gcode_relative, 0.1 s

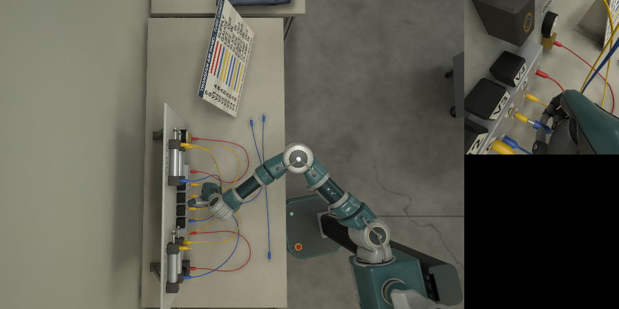R 611 -367 101, 42 32 -85, -14 -90 -41, 0, tips 17 35 106, 18 56 108, 7 45 63, -10 43 56, -21 38 54. Camera 467 -437 1320, -1 -7 -100, -98 18 0

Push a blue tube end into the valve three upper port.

G91 G1 X5.9 Y-1.5 Z0.4 A0.1 B0.5 C0.0 S0.0
